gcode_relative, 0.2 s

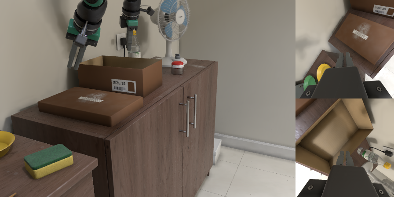R 371 -240 179, 32 -29 -90, 65 -63 43, 6. L 297 165 194, 58 -16 -80, -67 -66 -35, 7. Base. Camera -295 763 371, 47 -82 -33, -87 -49 -3

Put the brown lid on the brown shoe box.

T1 G91 G1 X4.4 Y24.0 Z5.0 A-2.5 B-2.7 C7.3 S8.0
T2 G91 G1 X9.7 Y-2.8 Z3.5 A3.4 B-2.6 C-6.0 S8.5
